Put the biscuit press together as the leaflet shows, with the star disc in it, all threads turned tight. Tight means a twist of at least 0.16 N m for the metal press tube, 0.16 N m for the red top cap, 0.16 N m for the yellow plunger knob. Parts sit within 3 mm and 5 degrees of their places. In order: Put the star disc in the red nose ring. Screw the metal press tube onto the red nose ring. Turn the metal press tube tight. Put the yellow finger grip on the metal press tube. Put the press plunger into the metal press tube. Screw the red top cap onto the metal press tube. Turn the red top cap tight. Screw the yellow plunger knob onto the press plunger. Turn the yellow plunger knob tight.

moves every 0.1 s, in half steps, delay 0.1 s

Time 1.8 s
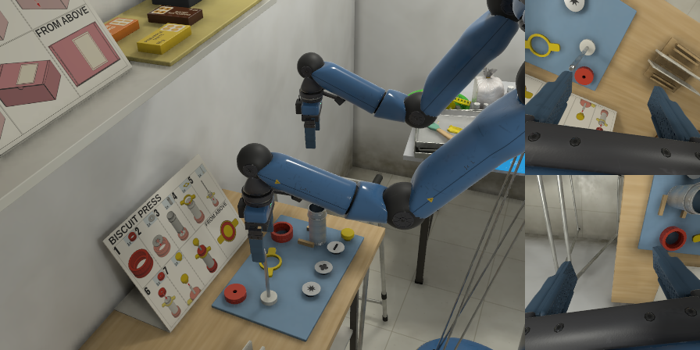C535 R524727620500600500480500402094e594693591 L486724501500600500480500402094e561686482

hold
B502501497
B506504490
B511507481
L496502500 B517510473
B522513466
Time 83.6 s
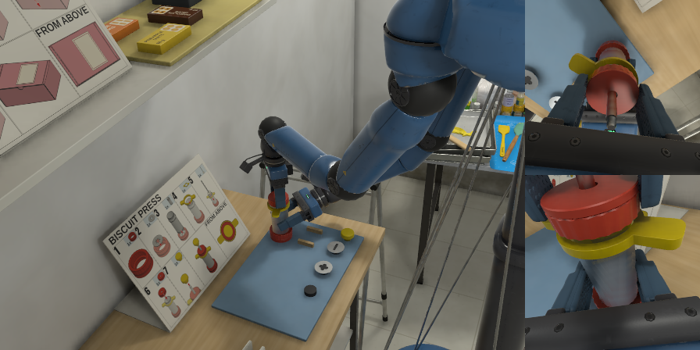C535 R492774582410531470468500595051e599702576 L495754584500600500493500600059e537691516

L500500500502618500500
L500500500502608500510
L500500500500566500500
L500500500500522500500
hold
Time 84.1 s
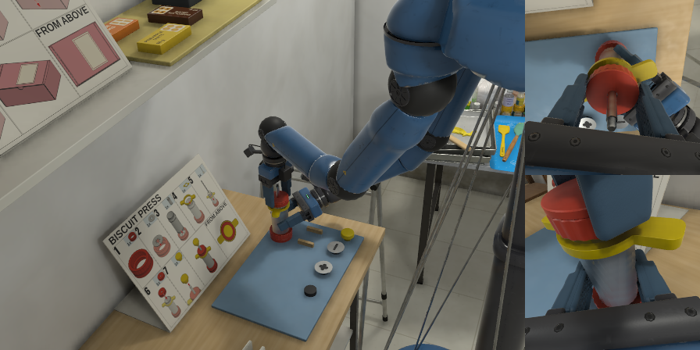C535 R492774582410531470468500595051e599702576 L495755584500600500571500570063e537691516

hold
hold
hold
L500498500
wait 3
L500500500500450500500
L500500500500400500500
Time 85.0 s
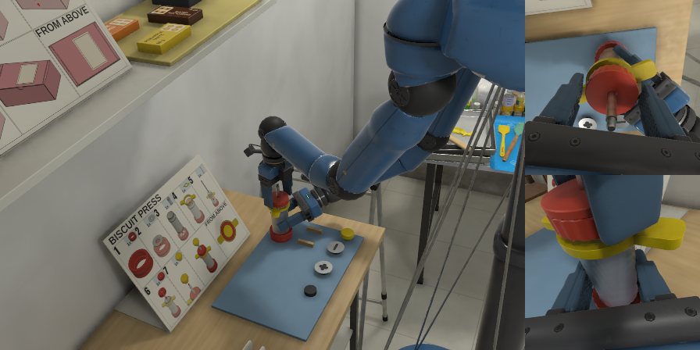C535 R492774582410531470468500595051e599702576 L495754584500600500567500574069e537691516

L500500498500386500500
L500500498500384500500
L500500500500384500500
L500498500500384500500
L500498500500382500500
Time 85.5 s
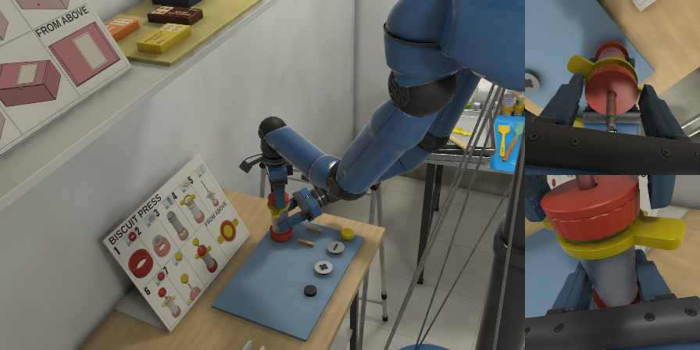C535 R492774582410531470468500595051e599702576 L495755584500600500464500593069e537691516

L500500498500384500500
L500500498500384500500
L500500500500384500500
L500500500500384500500
L500500500500384500500
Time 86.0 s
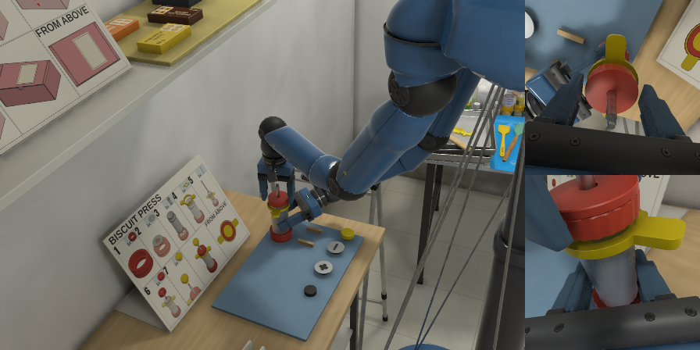C535 R492774582410531470468500595051e599702576 L495755584500600500402500519069e538692516

L500500500500384500500
L500498500500382500500
L500498498500384500500
L500500498502384500500
L500500500502382500500
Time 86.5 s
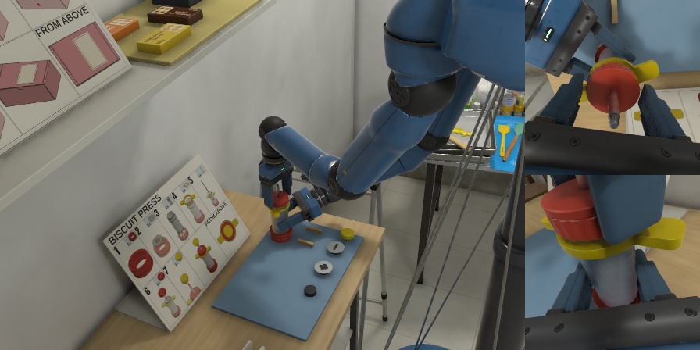C535 R492774582410531470468500595051e599702576 L495754584500600500440499420069e537691516

L500500500500384498500
L500500500500384498500
L500498500500384500500
L500498500500384500500
L500500498500384500500
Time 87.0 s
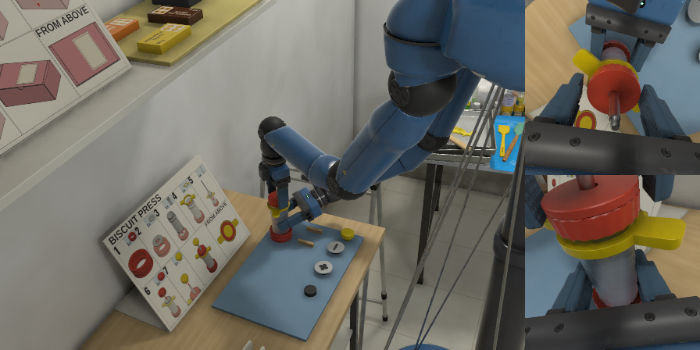C535 R492774582410531470468500595051e599702576 L495755584500600500556500417069e537691516

L500500498500384500500
L500498500500382500485
L500498500500382500500
L500500500500392500500
L502500500500434500500
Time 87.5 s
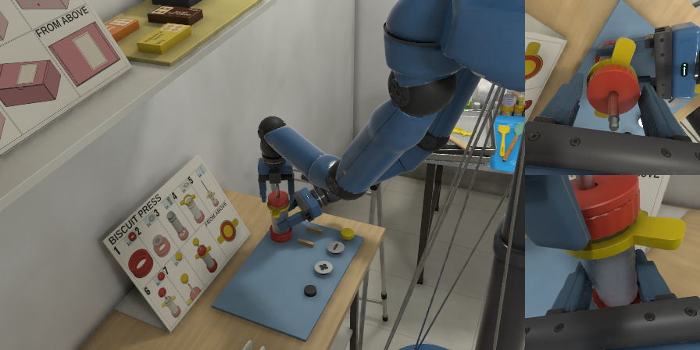C535 R492774582410531470468500595051e599702576 L495754584501600500599499514059e537691516

L500500500500478502500
hold
L500500500500508500500
L500500500500550500500
L500500500500594500500
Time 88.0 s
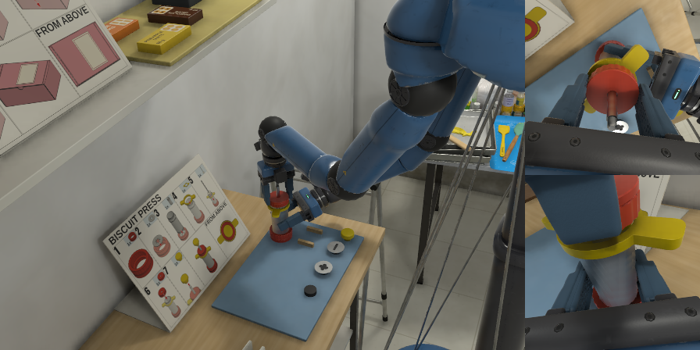C535 R492774582410531470468500595051e599702576 L495754584500600500595500531058e537691516

L500500500500614500500
L500500500500616500500
L498500500500616500500
L498500500502616500500
L498500500502618500500
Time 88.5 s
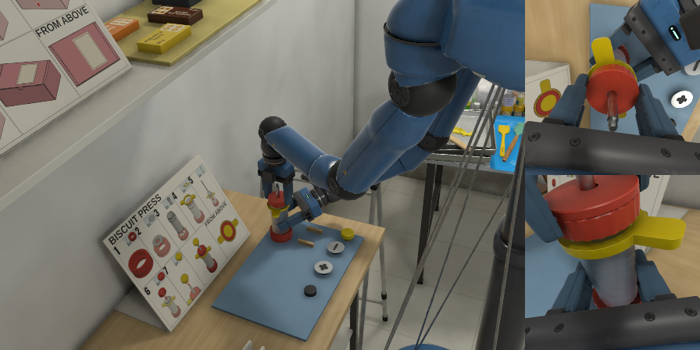C535 R492774582410531470468500595051e599702576 L495755584500600500568499427058e537691516

L500500500500618502500
L500500502502616500500
L500500502502616500500
L500500502502616500500
R500500500500498500490 L500500502502618500500
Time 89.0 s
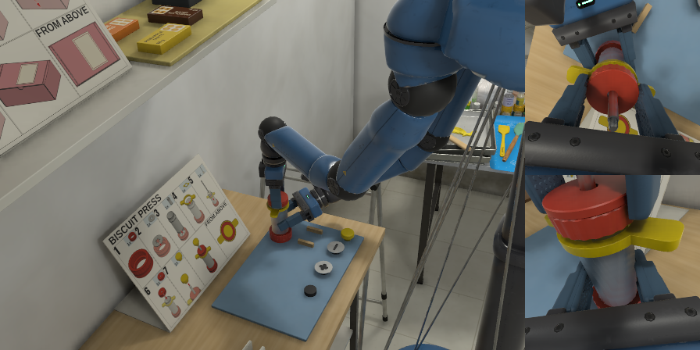C535 R492774582410531470468500595050e599702576 L495755583500600500474500403058e537691516

L500500504502618500500
R500500500500500500500 L500500504500616500500
L502500502500616500500
L502502502502618500500
L502502502502616500500
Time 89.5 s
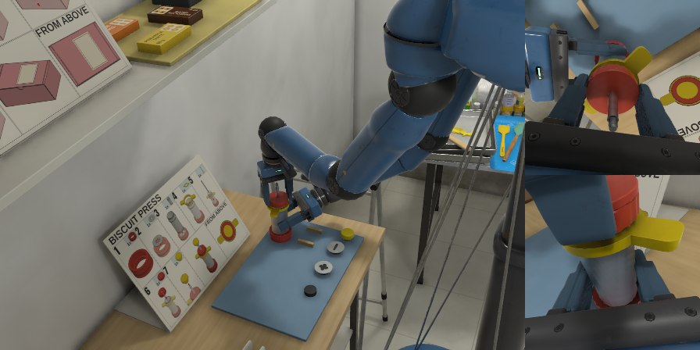C535 R492774582410531469468501595050e599702576 L495755583500600499402500482058e537691516

L500502502500616500500
L500500502500618500500
L502500502502618500500
L502502502502616500500
L502500502500616500500
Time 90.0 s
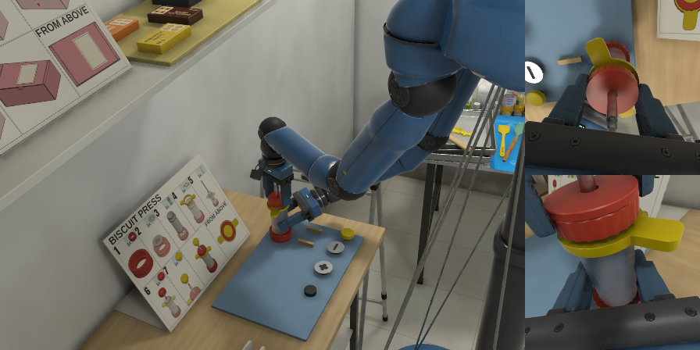C535 R492774582410530469468500595050e599702576 L495755583500600500441500581058e537691516

L502500502500616500500
L502500502502616500500
L502500502502618500500
L502500502502610500511
L502500502500568500500
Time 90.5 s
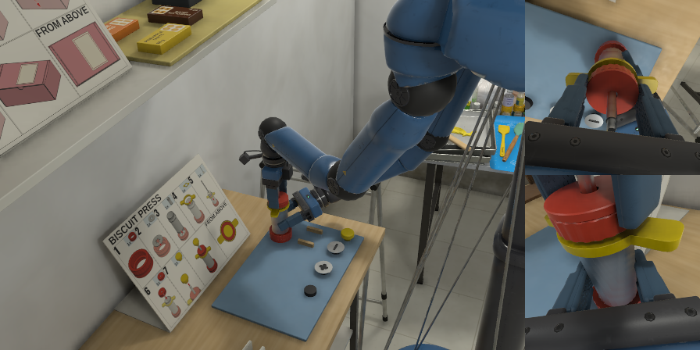C535 R492774582410530469468500595050e599702576 L495755584500600500556500583058e537691516

hold
hold
L500500500502500500500
hold
L500500498
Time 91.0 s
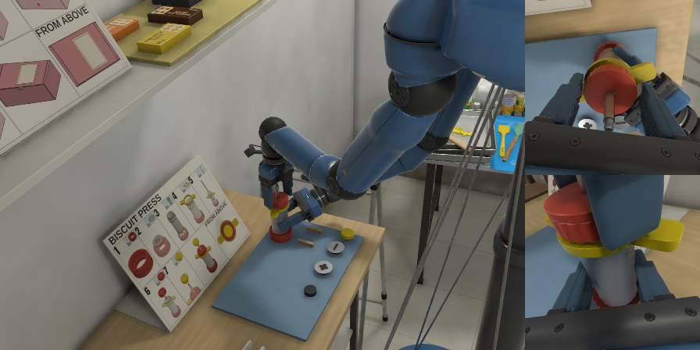C535 R492774582410531469468500595050e599702576 L495755584500600500572500570069e538691516

hold
hold
L500500500500456500500
L500500500500414500500
L500500500500402500500
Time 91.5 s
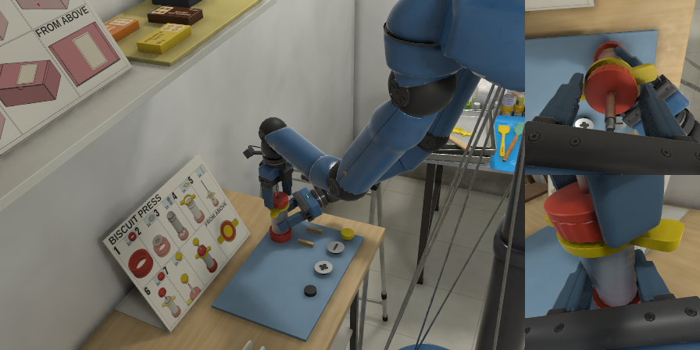C535 R492774582410531469468500595050e599702576 L495755584500600500553500585069e538692516

L500500500500400500500
L500500498500398500500
L500498498500400498500
L500500498500400498500
L500500500500400500500
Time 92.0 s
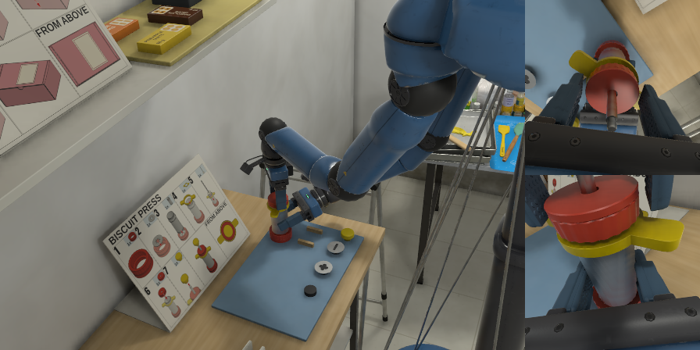C535 R492774582410531469468500595050e599702576 L495755583500600500470500595069e538692516

L500500500500400500500
L500500500500400500500
L500500500500400500500
L500500500500408500486
L500498500500442500500
